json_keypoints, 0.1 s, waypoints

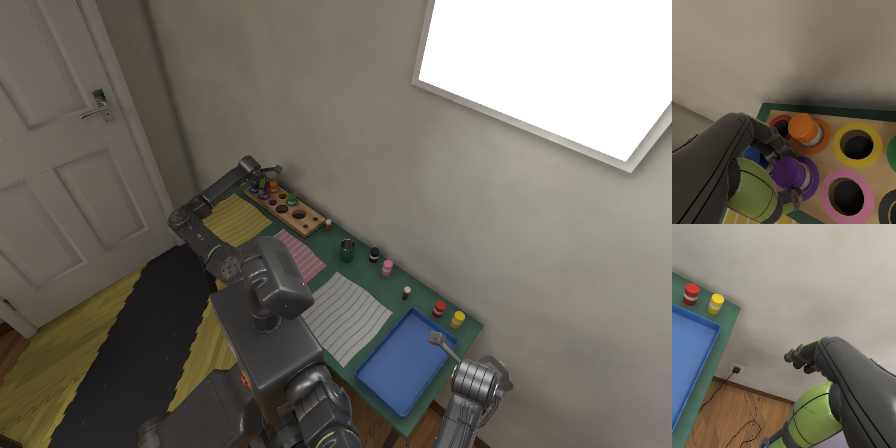R 337 -370 255, 0 0 -100, 100 0 0, 96, tips 15 -12 123, 21 106 124, 4 106 125, -13 107 122, -28 104 102. L 317 670 57, 0 -6 -100, -51 -86 5, 25, tips 15 -25 124, 24 -66 125, 6 -64 125, -10 -43 56, -22 -42 51. Base. Camera -120 -431 1076, 42 55 -72, 83 -56 5
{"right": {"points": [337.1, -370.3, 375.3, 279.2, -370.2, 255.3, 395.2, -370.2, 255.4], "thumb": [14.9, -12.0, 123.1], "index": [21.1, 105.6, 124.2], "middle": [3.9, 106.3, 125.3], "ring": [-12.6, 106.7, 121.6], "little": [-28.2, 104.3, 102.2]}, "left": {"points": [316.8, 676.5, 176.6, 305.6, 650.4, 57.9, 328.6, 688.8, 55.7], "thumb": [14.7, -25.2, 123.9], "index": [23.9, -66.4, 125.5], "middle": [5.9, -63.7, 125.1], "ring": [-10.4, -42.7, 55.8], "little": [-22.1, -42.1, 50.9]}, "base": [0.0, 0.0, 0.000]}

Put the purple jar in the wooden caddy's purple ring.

{"right": {"points": [337.0, -370.4, 375.9, 279.0, -370.3, 255.9, 395.0, -370.3, 255.9]}, "left": {"points": [316.8, 676.2, 176.4, 309.4, 656.5, 57.3, 324.7, 682.0, 55.9], "thumb": [16.0, -36.0, 121.1], "index": [23.3, -60.2, 123.9], "middle": [5.9, -59.6, 123.6], "ring": [-9.7, -42.1, 56.0], "little": [-21.5, -41.9, 51.0]}, "base": [0.0, -0.3, 0.000]}
